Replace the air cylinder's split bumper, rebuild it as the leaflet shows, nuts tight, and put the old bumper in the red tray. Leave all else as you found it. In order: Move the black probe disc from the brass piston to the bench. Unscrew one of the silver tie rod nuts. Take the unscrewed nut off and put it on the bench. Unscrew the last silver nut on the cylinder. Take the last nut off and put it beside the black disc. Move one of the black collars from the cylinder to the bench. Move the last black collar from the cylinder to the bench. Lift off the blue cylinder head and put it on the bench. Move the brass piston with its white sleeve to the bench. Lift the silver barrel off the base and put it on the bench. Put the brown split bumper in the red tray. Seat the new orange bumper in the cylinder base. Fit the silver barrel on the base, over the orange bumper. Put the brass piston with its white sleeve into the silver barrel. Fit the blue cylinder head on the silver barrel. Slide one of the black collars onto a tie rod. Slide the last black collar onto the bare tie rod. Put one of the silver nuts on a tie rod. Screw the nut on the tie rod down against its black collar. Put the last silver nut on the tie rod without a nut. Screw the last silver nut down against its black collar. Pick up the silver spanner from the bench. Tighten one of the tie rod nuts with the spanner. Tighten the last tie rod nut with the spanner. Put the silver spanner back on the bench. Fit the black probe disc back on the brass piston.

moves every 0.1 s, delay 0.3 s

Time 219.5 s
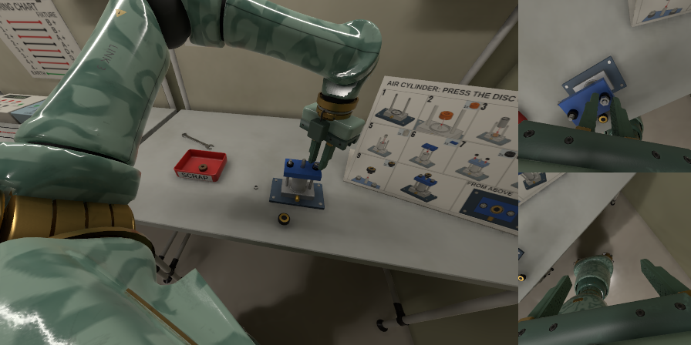C544 R599537254499600499574500433110e610501187 L535571329499600501559501419020e464501333 E542544

hold
L499499499500511500500
L499499499500533500500
L499499500500550500500
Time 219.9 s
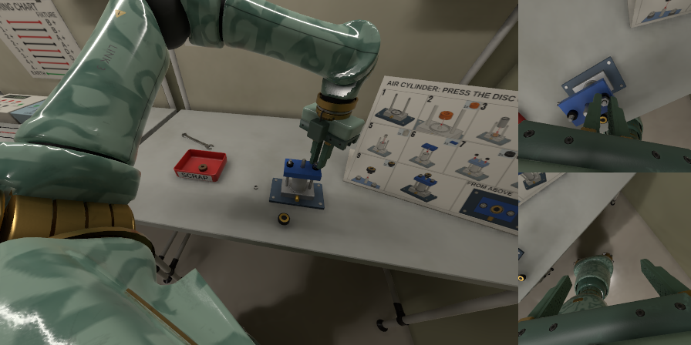C544 R599537254499600499574500433110e610501187 L535571329500600501559501420012e464501334 E542544

L499499500500556500500
L499500500500556500500
L499500500500556500500
L498500501500557500500
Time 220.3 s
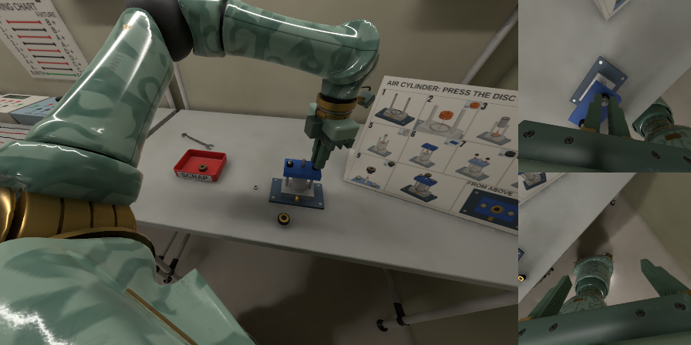C544 R599537254499600499574500433110e610501186 L535571329500600500500500400012e463508337 E542544

L498500501500557500500
L498500501501556500500
L499500501501556500500
L499500501500556500500
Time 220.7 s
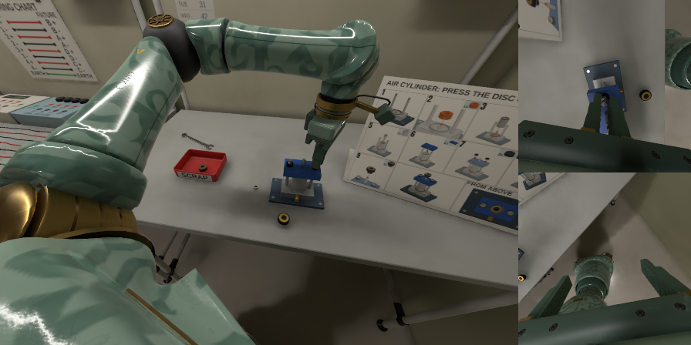C544 R599537254499600499574500433110e609501187 L535571329499600500433500425012e463515340 E542544

L499500502500557500500
L499500502501557500500
L499500502501556500500
L499500502500557500500
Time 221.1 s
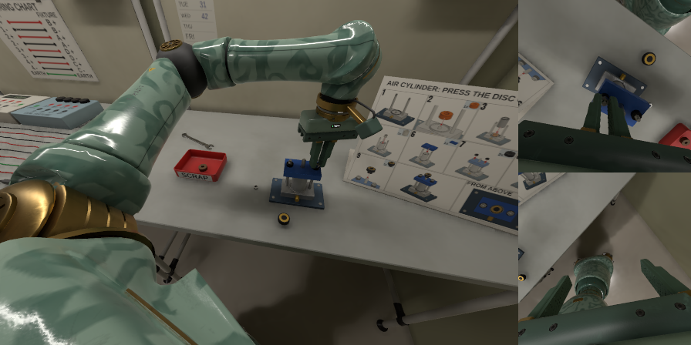C544 R599537254499600499574500433110e610501187 L535571329499600500401499510012e464525343 E542544

L499500502500557499500
L499500502500557499500
L499500501501556500500
L499500501501556500500e503511500
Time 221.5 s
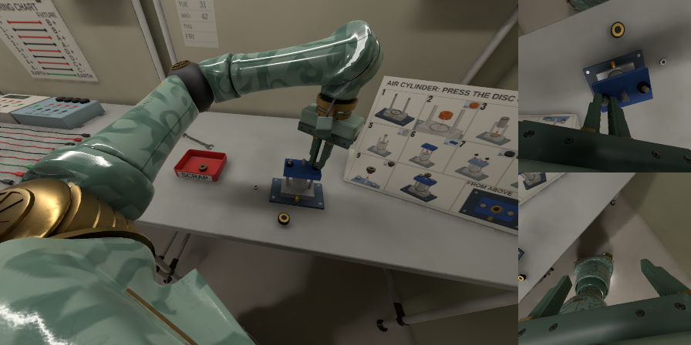C544 R599537254499600499574500433110e610501187 L535571329499600500442500581012e466533344 E542544

L499500501500557499500e501504500
L499500501500546499500
L499500501500524500500
hold
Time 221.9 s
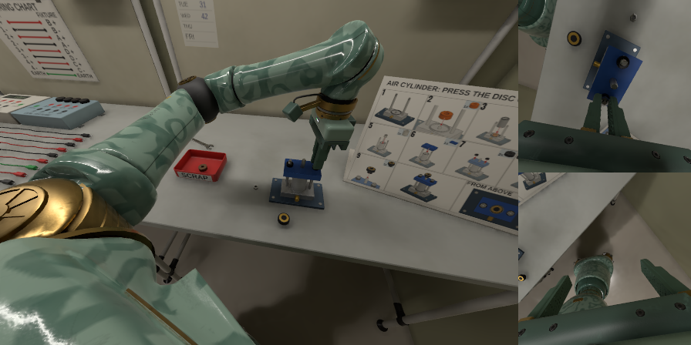C544 R599537254499600499574500433110e610501187 L535571329499600500511500599012e467537344 E542544

hold
L499500500500500500500
hold
hold
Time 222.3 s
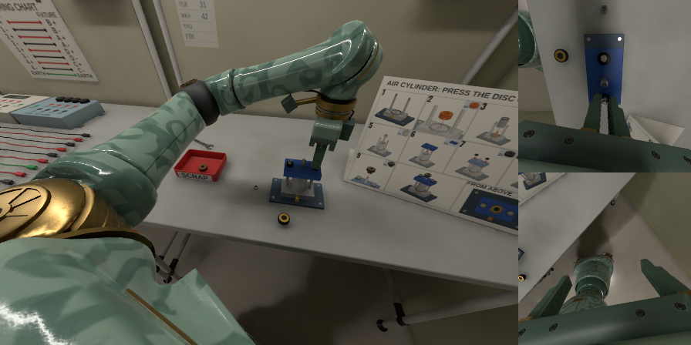C544 R599537254499600499574500433110e610501187 L535571329500600500542500591012e468539344 E542544

hold
L499500500500500500500
hold
hold
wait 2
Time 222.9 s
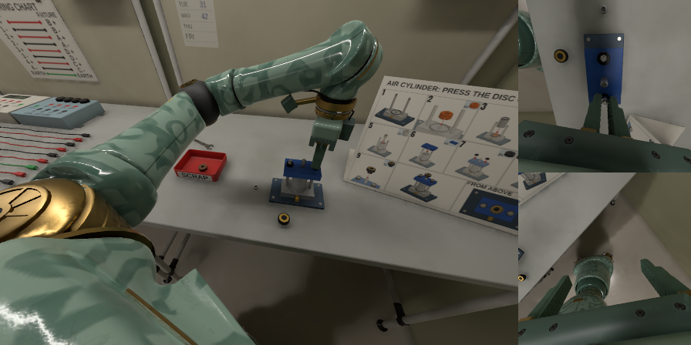C544 R599537254499600499574500433110e610501187 L535571329500600500543500590012e468539344 E542544

L499500500500499500512
hold
hold
L500499499
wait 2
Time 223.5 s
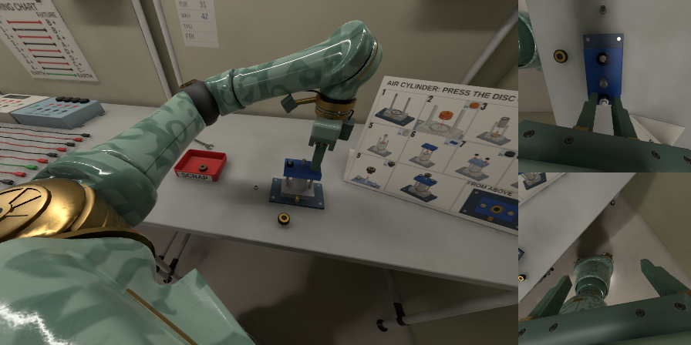C544 R599537254499600499574500433110e610501187 L535571329500600500542500591024e467539344 E542544

L499496499500499500500
L498488500500498500500e497484500
L492481502500489500500e490474500
L482479503500475500500
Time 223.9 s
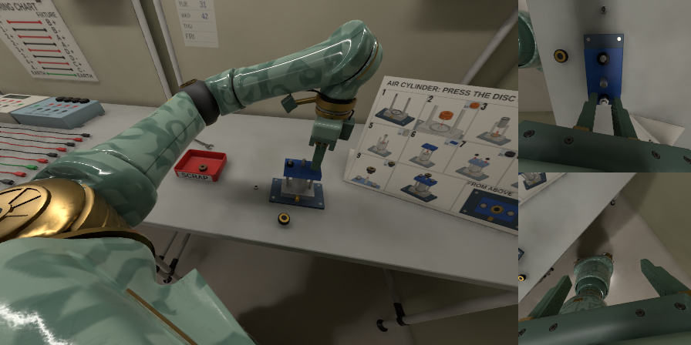C544 R599537254499600499574500433110e610501187 L535571329500600500542500591024e468538344 E542544

L473483504501463500500
L467492505500455500500
L464501506500451500500
L463507507500450500500
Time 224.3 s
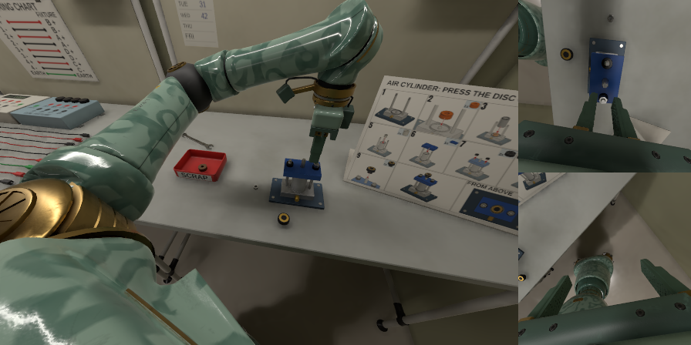C544 R599537254499600499574500433110e610501187 L530564330500600500518500598024e459527344 E542544

L464512507500450500500
L464518506499449500500
L465526506499452501500
L467535506500455501500
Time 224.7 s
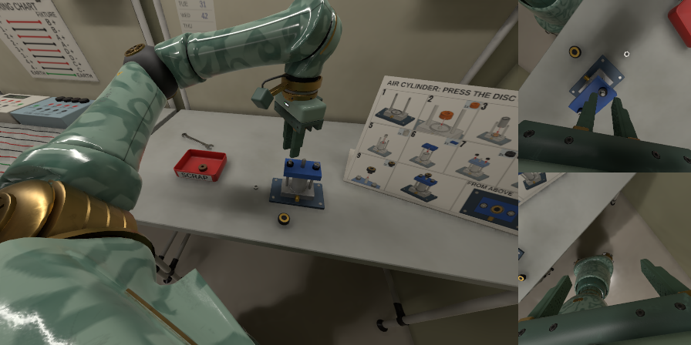C544 R599537254499600499574500433110e610501186 L515565333500600501448499586024e442524343 E542544

L474543505500465501500
L485548503500479500500
L493543501500490500500
L497531500
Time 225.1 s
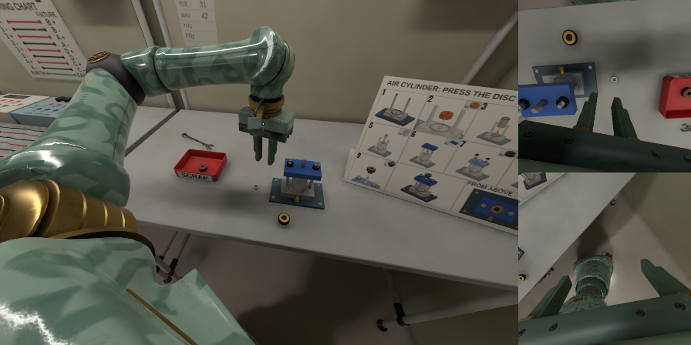C544 R599537254499600499574500433110e610501186 L502575335500600500408499539024e430528341 E542544

L499517500
L500507499
hold
hold
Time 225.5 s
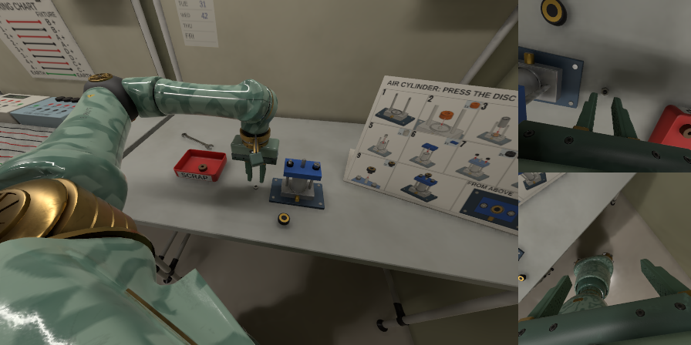C544 R599537254499600499574500433110e610501186 L498593336499600500402499520024e425536340 E542544

hold
L500503499
L500508499500499500500
L499511499
L499510499501499500500
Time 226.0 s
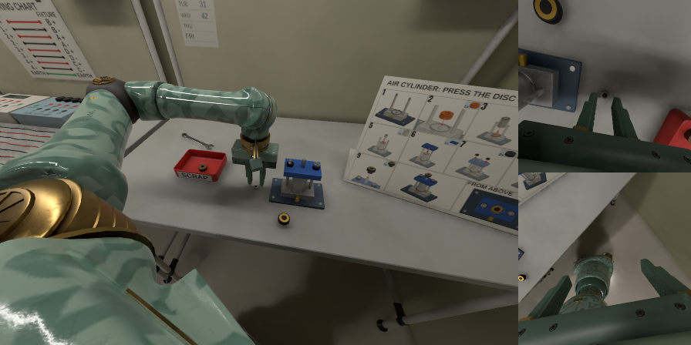C544 R599537254499600499574500433110e610501186 L498595336500600500402500520024e425537341 E542544

L499506499501499500500
hold
hold
hold
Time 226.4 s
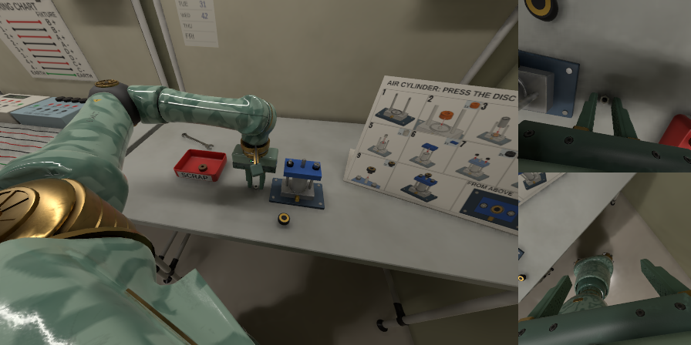C544 R599537254499600499574500433110e610501186 L498599336499600501402499519024e426538341 E542544

L500499499500500500476
hold
hold
hold
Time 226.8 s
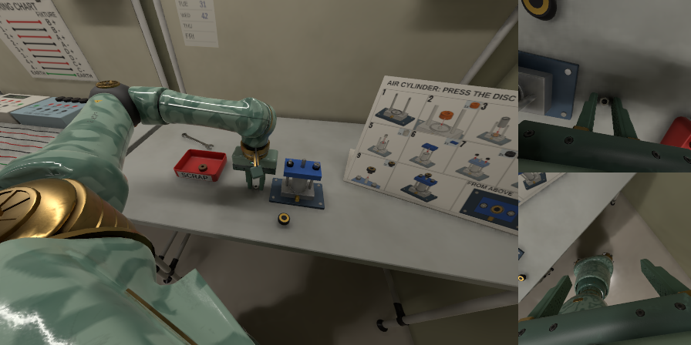C544 R599537254499600499574500433110e610501186 L498599336499600501402499518012e426539341 E542544

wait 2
L500492500500499500500
L501483500500495500500
L505472499500481500500
L510464497500467500500
L513461497500458500500
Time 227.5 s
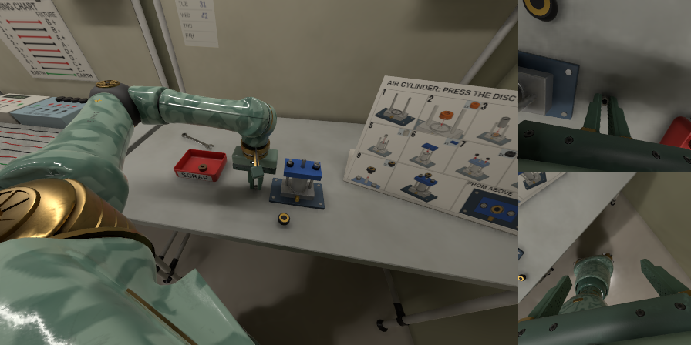C544 R599537254499600499574500433110e610501186 L498598336499600501402499518012e426538341 E542544

L513461497499453500500
L513462497499452500500
L514463497500452500500
L514469497500451500500
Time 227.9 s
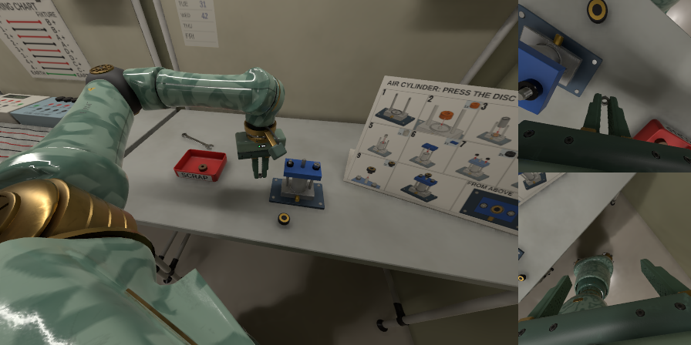C544 R599537254499600499574500433110e610501187 L501584335499600501403500476012e429530341 E542544

L514476497500450500500e514471494
L514484497500451499500e512473493
L514489497500452499500
L513494498500452499500
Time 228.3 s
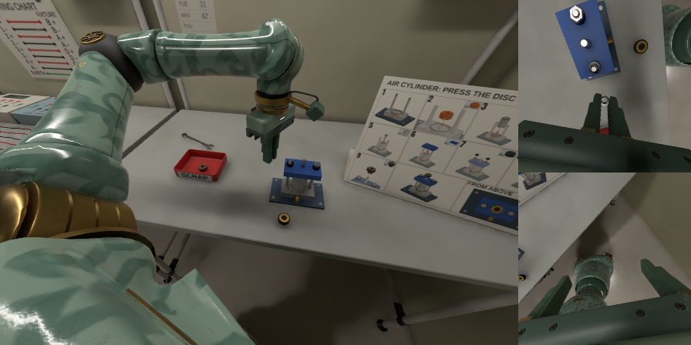C544 R599537254499600499574500433110e610501187 L508568334499600501451500413012e437515339 E542544

L513498497499452500500
L514499497499451500500
L514499497500453499500
L510502498501463499500e510494498
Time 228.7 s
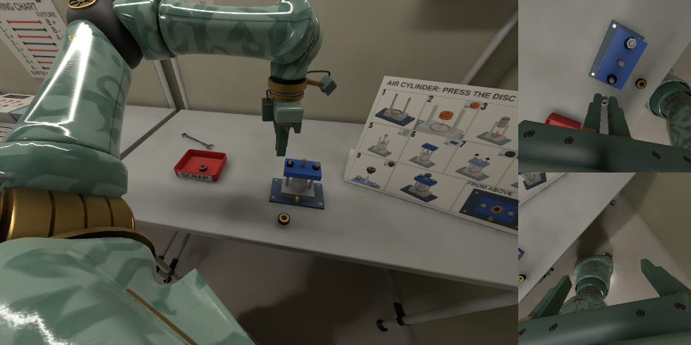C544 R599537254499600499574500433110e610501187 L513564333500600501512501401012e441508337 E542544

L506505498500475500500e507502502
L503505499500487500500e504503502
Le501500500
hold
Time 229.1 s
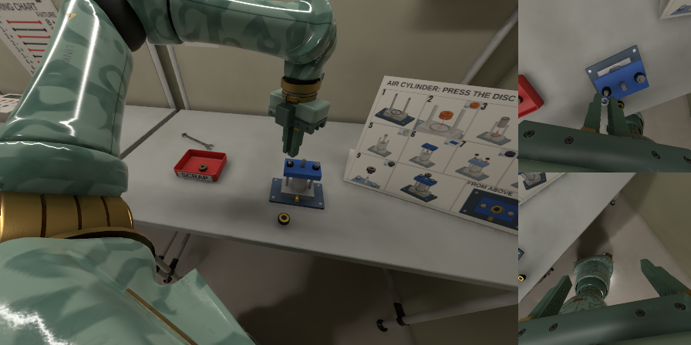C544 R599537254499600499574500433110e610501187 L519565332499600501573501432012e447503336 E542544

L499499500500500500500
hold
L500501500
L499503499
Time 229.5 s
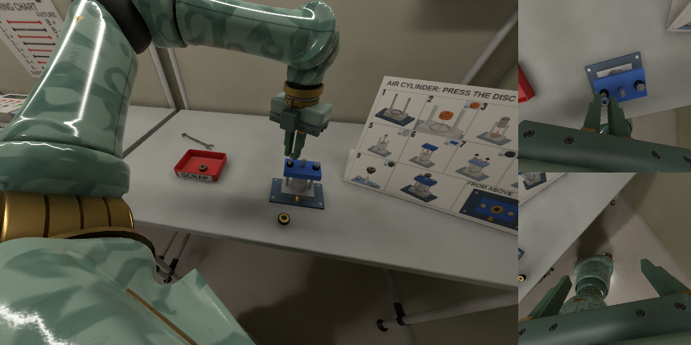C544 R599537254499600499574500433110e610501187 L520566332499600501578501437012e448503336 E542544

L499504498
L499505499
L499505499
L499505499
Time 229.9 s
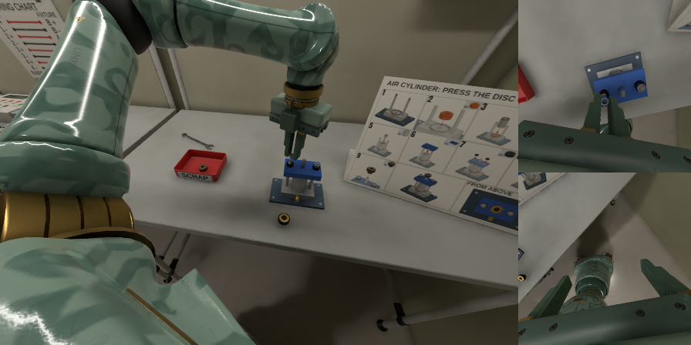C544 R599537254499600499574500433110e610501187 L519567332499600501578501437012e448503336 E542544

L499504500
L499504500
hold
hold
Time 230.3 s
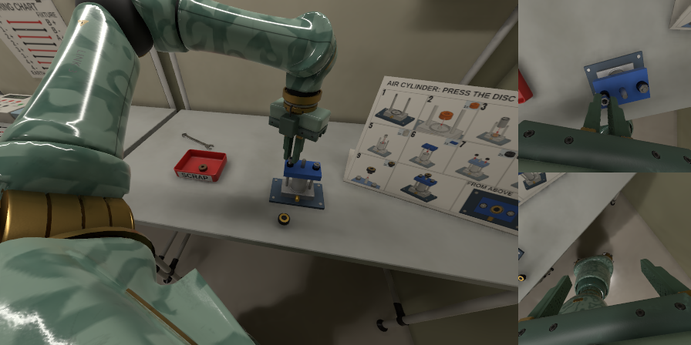C544 R599537254499600499574500433110e610501187 L519569332499600501578501437012e448505336 E542544

L500501499500521500500
L500501500500542500500
L500501499500552500500
L500501499500555500500
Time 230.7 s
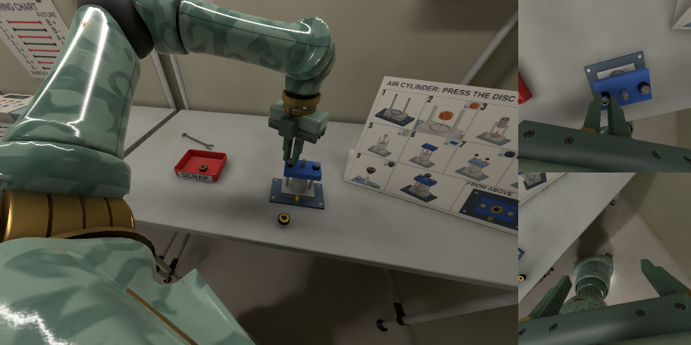C544 R599537254499600499574500433110e610501187 L519570332499600501578501437012e448505337 E542544

L500501499500556500500
L500501499500555500500
L500501499500555500500
L499501499500555500500
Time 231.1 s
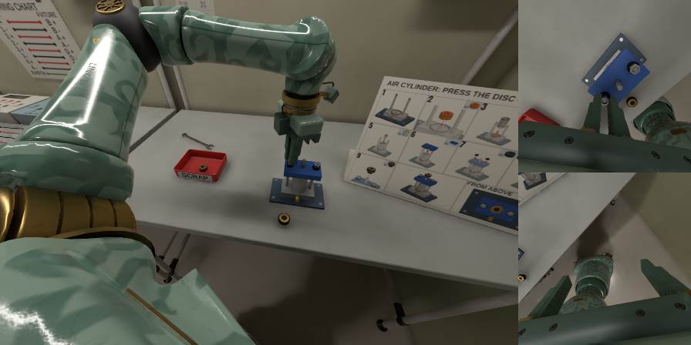C544 R599537254499600499574500433110e610501186 L519570332499600500510500400012e447513340 E542544

L499501499500556500500
L499501500500556500500
L499501499500555500500
L499501499500555500500
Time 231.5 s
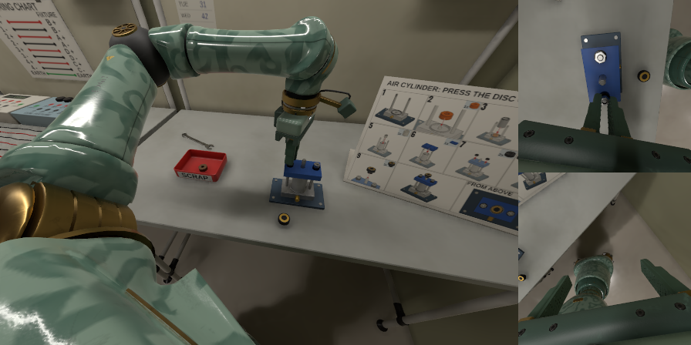C544 R599537254499600499574500433110e610501186 L519570332499600501435500424012e448520342 E542544

L499501499500556500500
L499501500500555500500
L499501500500555500500
L499501500500556500500
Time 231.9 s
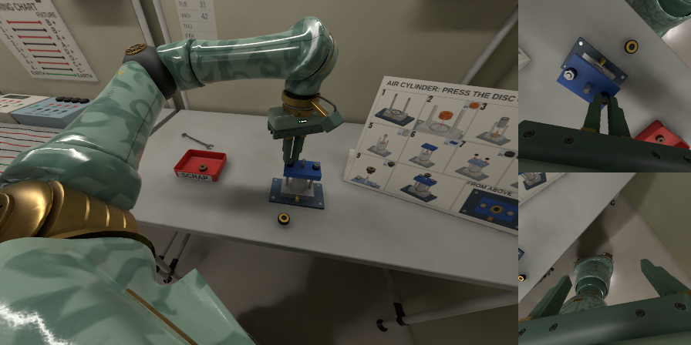C544 R599537254499600499574500433110e610501186 L519570332499600500400499495012e449527344 E542544

L499501500500556500500
L498501500500555500500
L498501500500555500500
L498501500500556500500e501509501
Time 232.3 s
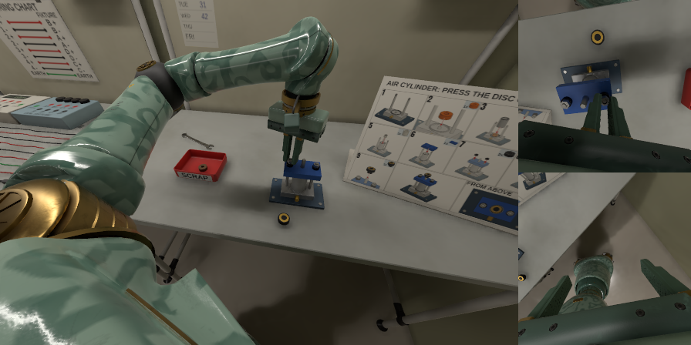C544 R599537254499600499574500433110e610501187 L519570332500600500427499569012e450533345 E542544

L498501500500556500500e500502500
L498501500500552500500e498500500
L498501500500532500500
L498501500500512501500
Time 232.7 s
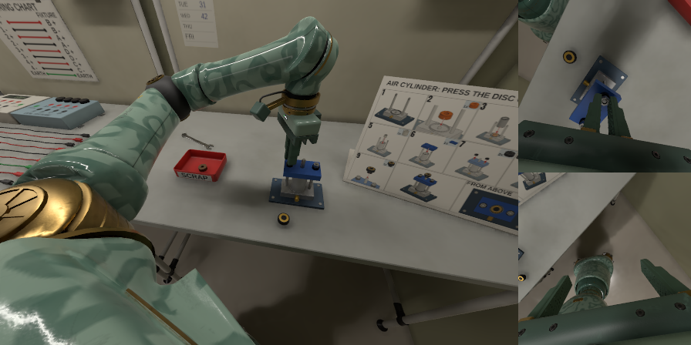C544 R599537254499600499574500433110e609501187 L519570332500600500500500600012e451537345 E542544

hold
hold
L499499500500500500500
hold
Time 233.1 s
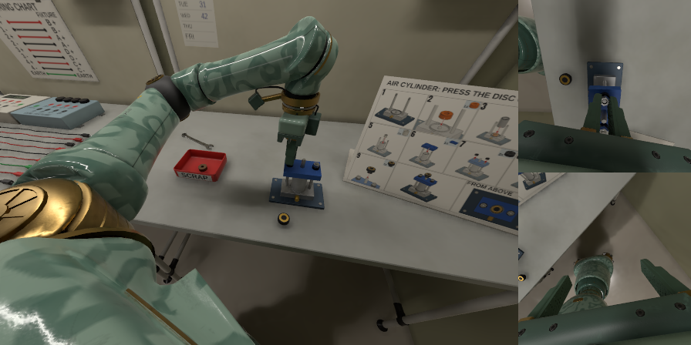C544 R599537254499600499574500433110e609501187 L519570332500600500538500593012e451537345 E542544

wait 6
L499499500500500500510
L499499499500500500508
L500500499500495500500
L500501500500474501500
L499501500500453501500
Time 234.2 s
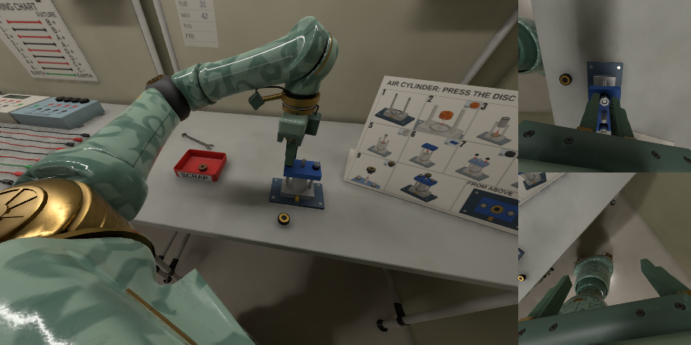C544 R599537254499600499574500433110e610501187 L519570332500600500538500593021e451537345 E542544

L499499500501443500500
L499499499501441500500
L500499499500441500500
L500499500500441499500
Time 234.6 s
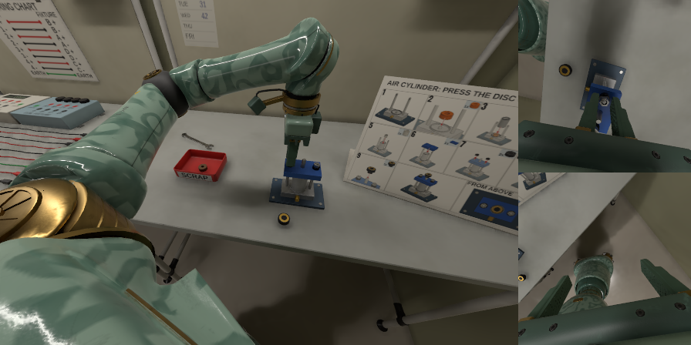C544 R599537254499600499574500433110e610501186 L519570332499600500492500600020e450532345 E542544

L500499500500441499500
L499499499500441500500
L500499499500442500500
L500499499500441500500
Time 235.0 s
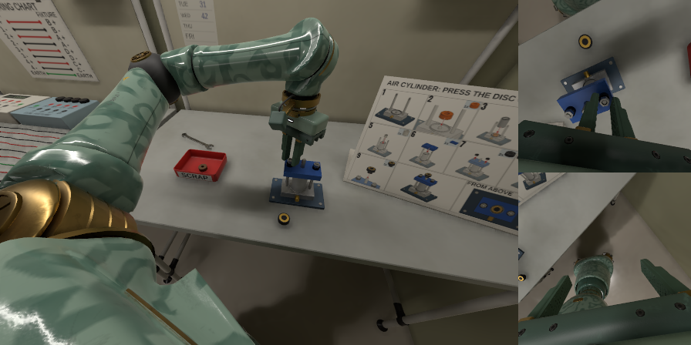C544 R599537254499600499574500433110e610501187 L519570332499600500425499566020e449526344 E542544

L500499500500441500500
L500499500500441500500
L500499499500442500500
L500499499500442500500
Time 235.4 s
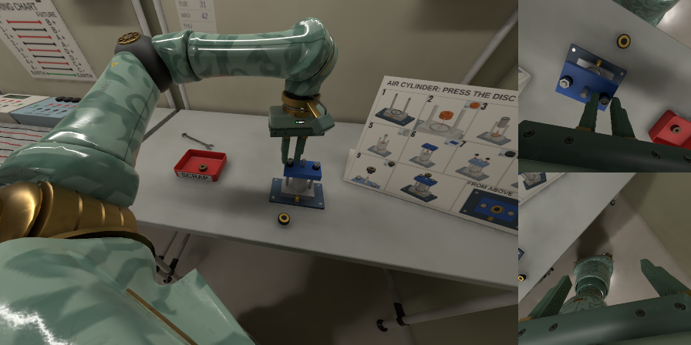C544 R599537254499600499574500433110e610501187 L519570332499600500403499474020e447518342 E542544

L500499499500442500500
L500499500500441500500e501479491
L500499500500441499500
L499499499500441499500
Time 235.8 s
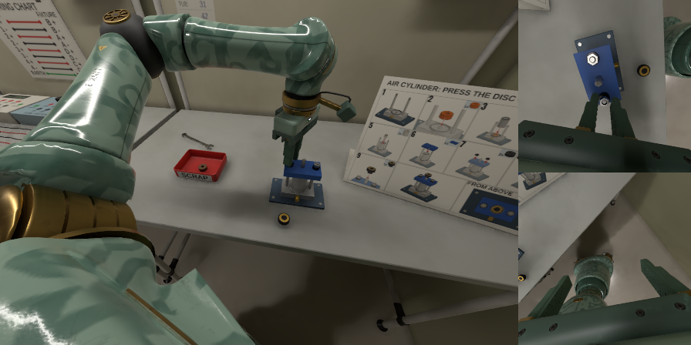C544 R599537254499600499574500433110e610501187 L519570332499600501457500410020e448511339 E542544

L499499499499441500500e500490495
L500499500499441500500e501498499
L500499500500442500500e501502501
L500499500500442500500e499502501
